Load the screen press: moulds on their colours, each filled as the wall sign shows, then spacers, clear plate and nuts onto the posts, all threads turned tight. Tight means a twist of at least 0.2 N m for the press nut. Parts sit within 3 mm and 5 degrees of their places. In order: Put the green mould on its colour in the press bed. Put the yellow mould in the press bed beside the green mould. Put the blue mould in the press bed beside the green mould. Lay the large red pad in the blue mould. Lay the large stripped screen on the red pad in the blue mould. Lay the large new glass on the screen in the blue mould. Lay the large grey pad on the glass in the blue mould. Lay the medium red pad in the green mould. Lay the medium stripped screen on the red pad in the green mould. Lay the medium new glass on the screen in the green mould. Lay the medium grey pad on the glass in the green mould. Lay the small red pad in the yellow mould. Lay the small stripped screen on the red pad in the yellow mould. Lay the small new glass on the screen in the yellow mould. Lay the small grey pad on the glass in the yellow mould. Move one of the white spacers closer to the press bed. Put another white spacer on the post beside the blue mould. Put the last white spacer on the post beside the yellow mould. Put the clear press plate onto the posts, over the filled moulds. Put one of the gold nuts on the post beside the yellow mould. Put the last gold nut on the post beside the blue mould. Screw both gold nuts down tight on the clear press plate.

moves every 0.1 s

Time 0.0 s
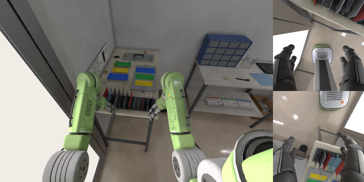C547 R538646346500600500402500478126t518426647i518574647m482574647r482426647e544612274 L450647345500600500598500522126t518574647i518426647m482426647r482574647e450603270 E487546

R500499499 L500499499
E498509
E495527
E491545
E491548
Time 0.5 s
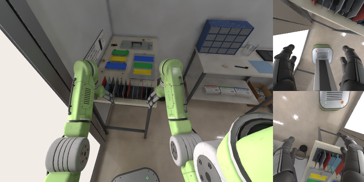C553 R535644349500600500403500476126t518426647i518574647m482574647r482426647e543609277 L447645346500600500597500524126t518574647i518426647m482426647r482574647e449601271 E486553

hold
hold
hold
hold
hold
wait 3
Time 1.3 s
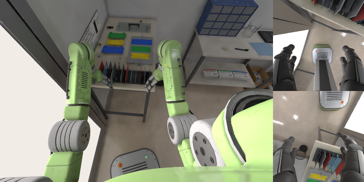C558 R533643351500600500403500474126t518426647i518574647m482574647r482426647e542608279 L446643346500600500597500526126t518574647i518426647m482426647r482574647e448600271 E485558

R500494499e500495501 L500494499e500495501
R500485499e500486501 L500486499e500486501
R500477499e500479501 L500477499e500479501
R500473498e500474501 L500473498e500475501
R500473498e500474501 L500472498e500475501
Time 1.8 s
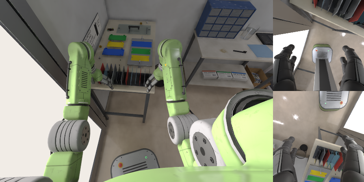C558 R533642351500600500403500474126t518426647i518574647m482574647r482426647e542607279 L446642346500600500597500526126t518574647i518426647m482426647r482574647e448599271 E485558

R500475498e500476501 L500474498e500476501
R500477499e500477501 L500477499e500477501
R500477499e500477501 L499478499e500477501
R500481499e500481501 L499481499e500480501
R500487499e500487500 L500487499e500485500
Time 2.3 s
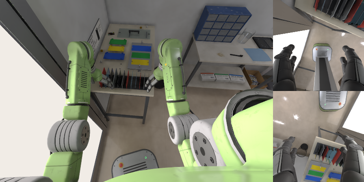C558 R533642351500600500403500474126t518426647i518574647m482574647r482426647e542607279 L446642346500600500597500526126t518574647i518426647m482426647r482574647e448599271 E485558

Re500495500
hold
hold
hold
hold
B500499500
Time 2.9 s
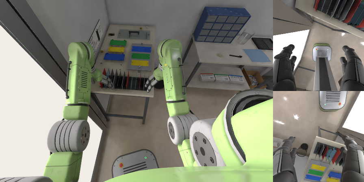C558 R533642351500600500403500474126t518426647i518574647m482574647r482426647e542607279 L446643346500600500597500526126t518574647i518426647m482426647r482574647e448599271 E485558

B501496502
B503491504
B505485507
B507480509
B509475512
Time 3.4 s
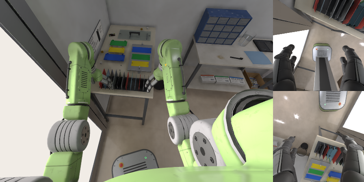C558 R534642351500600500403500474126t518426647i518574647m482574647r482426647e543607280 L446643346500600500597500526126t518574647i518426647m482426647r482574647e449599272 E485558

B511470513
B513465516
B514460518
B515456520
B516453521
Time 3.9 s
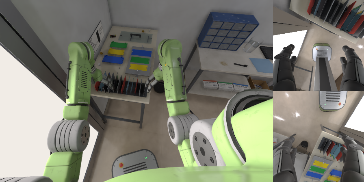C558 R534642351500600500403500474126t518426647i518574647m482574647r482426647e543607279 L446643346500600500597500526126t518574647i518426647m482426647r482574647e449599272 E485558

B518450523
B520446524
B521443526
B521441527
B522439528
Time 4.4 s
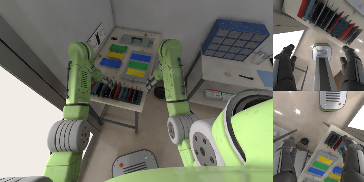C558 R533642351500600500403500474126t518426647i518574647m482574647r482426647e542607279 L446643346500600500597500526126t518574647i518426647m482426647r482574647e448599272 E485558

B523437529
B524436529
B524435530
B524434530
B524433530
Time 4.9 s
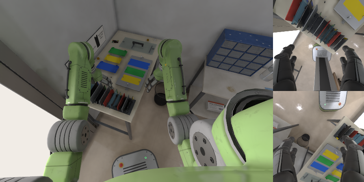C558 R533642351500600500403500474126t518426647i518574647m482574647r482426647e542607279 L446642346500600500597500526126t518574647i518426647m482426647r482574647e448599272 E485558

B524434530
B524435530
B523436529
B523438528
B522440528
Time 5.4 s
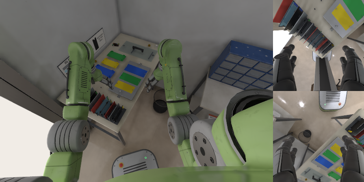C558 R533642351500600500403500474126t518426647i518574647m482574647r482426647e542607279 L445642346500600500597500526126t518574647i518426647m482426647r482574647e448599271 E485558

B521442526
B520444525
B519447524
B517452522
B516455520
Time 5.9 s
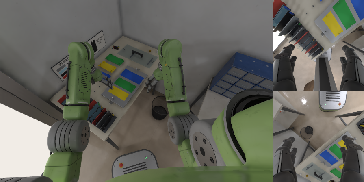C558 R533642350500600500403500474126t518426647i518574647m482574647r482426647e541607278 L445642346500600500597500526126t518574647i518426647m482426647r482574647e447599271 E485558

B515459519
B513463517
B511468515
B509473512
B508478510
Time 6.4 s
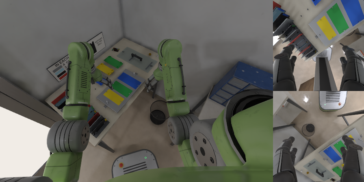C558 R533642350500600500403500474126t518426647i518574647m482574647r482426647e542607278 L445642346500600500597500526126t518574647i518426647m482426647r482574647e447599271 E485558

B506483507
B504488506
B502494503
B502497503
B507494509
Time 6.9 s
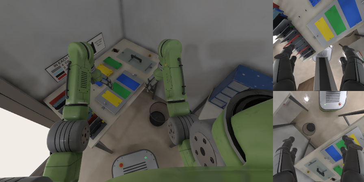C558 R533642350500600500403500474126t518426647i518574647m482574647r482426647e542607278 L445642346500600500597500526126t518574647i518426647m482426647r482574647e448599271 E485558

B516487520
B526479532
B534473542
B541468551
B547464558
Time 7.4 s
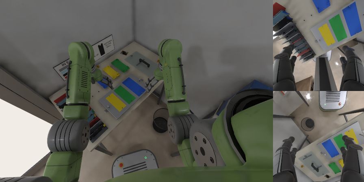C558 R534642351500600500403500474126t518426647i518574647m482574647r482426647e542607280 L446642347500600500597500526126t518574647i518426647m482426647r482574647e448599273 E485558

B551461563
B553460566
B553460567
B553461566
B550463562
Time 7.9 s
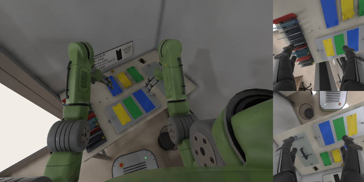C558 R533642351500600500403500474126t518426647i518574647m482574647r482426647e542607279 L445643346500600500597500526126t518574647i518426647m482426647r482574647e448599271 E485558

B546465557
B539469549
B532475541
B524481530
B515488520
